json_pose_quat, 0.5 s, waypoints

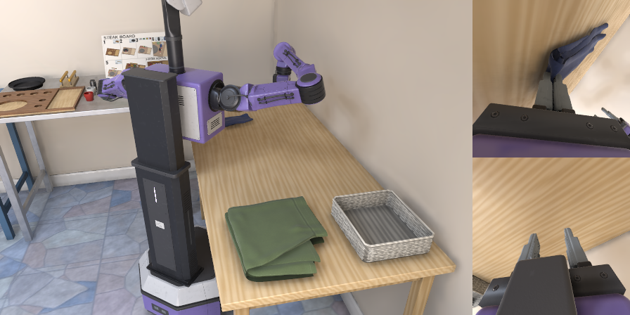R 381 -316 202, 0 0 -100, 97 26 0, 45. L 381 79 29, 31 -74 -59, 49 -41 77, 6. Base. Camera -1122 -932 815, 76 44 -49, 49 -87 -2
{"right": {"position": [0.381, -0.316, 0.202], "rotation": [0.001, 0.609, 0.793, -0.001], "gripper": 0.045}, "left": {"position": [0.381, 0.079, 0.029], "rotation": [0.450, 0.839, 0.304, 0.019], "gripper": 0.006}, "base": [0.000, 0.000, 0.000]}

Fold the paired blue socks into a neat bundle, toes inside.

{"left": {"position": [0.380, 0.081, 0.031], "rotation": [0.451, 0.839, 0.304, 0.019], "gripper": 0.022}}
